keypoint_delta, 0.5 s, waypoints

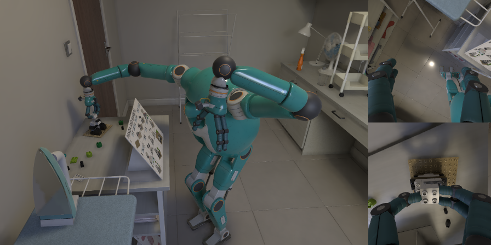R -579 757 1417, 0 100 0, 22 0 97, 26, tips 0 -21 129, 12 22 130, -12 22 130. L 76 466 725, -19 98 -12, -55 0 84, 126, tips 0 75 145, 12 -74 147, -12 -74 147. Base. Camera 1618, 0 49 87, 100 1 0

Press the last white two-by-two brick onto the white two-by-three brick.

R503514498499500512493501483t500512494i500489496m500489496 B500500500
